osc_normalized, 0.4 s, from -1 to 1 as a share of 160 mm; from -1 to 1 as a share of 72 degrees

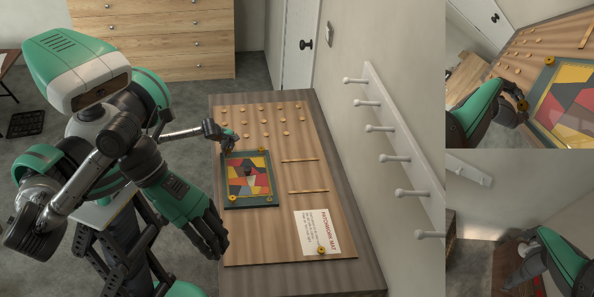R 507 -306 691, 0 0 -100, 100 0 0, 96, tips 15 -12 123, 21 106 124, 4 106 125, -13 107 122, -28 104 102. L 135 539 61, 0 3 -100, 1 -100 -3, 28, tips 15 -25 125, 24 -68 125, 6 -68 125, -10 -40 66, -21 -39 59. Base. Camera 797 -716 1319, -36 66 -66, 89 45 -4

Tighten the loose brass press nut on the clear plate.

[0.000, 0.000, 0.000, 0.000, 0.000, 0.000, -1.00, 0.000, 0.000, 0.000, 0.000, 0.000, 0.000, 0.000, 0.000, 0.000, 0.000, 0.000, 0.000, 0.000, 0.000, 0.000, -0.002, 0.001, 0.004, 0.006, 0.002, 0.381, 0.42, 0.000, 0.000, 0.000, 0.000, 0.000, 0.000, 0.000, 0.000, 0.000, 0.000, 0.000, 0.000, 0.000, 0.000, 0.000, 0.000, 0.000, 0.000]
